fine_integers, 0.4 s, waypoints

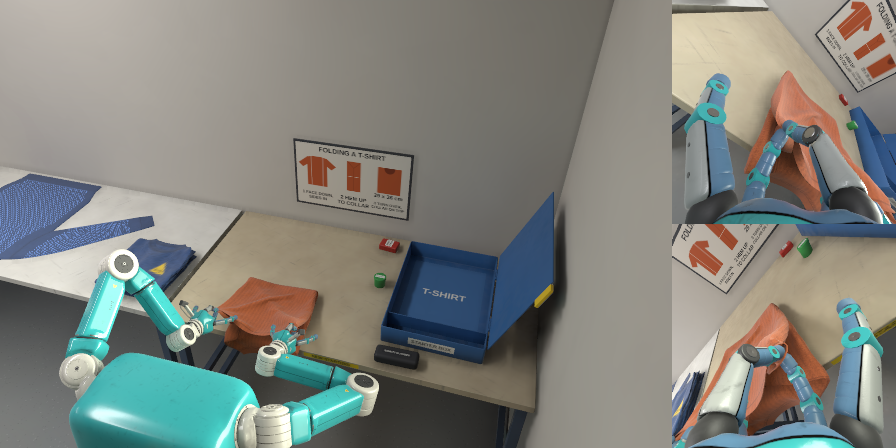R 505 -158 114, 93 -2 -36, -36 0 -93, 0, tips 0 -8 121, 75 0 122, 0 2 118, -75 0 122. L 510 136 115, 93 -2 -36, 36 -1 93, 0, tips 0 7 125, 75 0 122, 0 -2 121, -75 0 122. Base. Camera -670 -671 1456, 78 24 -58, 29 -96 -1
50467,-15834,11450,-14707,14879,-10340,0,0,-751,12128,7481,0,12192,0,210,11834,-7485,0,12175,51044,13578,11527,14928,14538,10000,0,0,705,12514,7547,0,12165,0,-248,12070,-7543,0,12156,0,0,0

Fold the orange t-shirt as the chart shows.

50464,-15816,11541,-14687,14872,-10347,0,0,277,11425,7489,0,12185,0,-809,11183,-7520,0,12160,51205,13592,11685,14909,14542,10006,0,0,-2538,9803,7522,0,12176,0,2989,8825,-7622,0,12154,14,4,-7
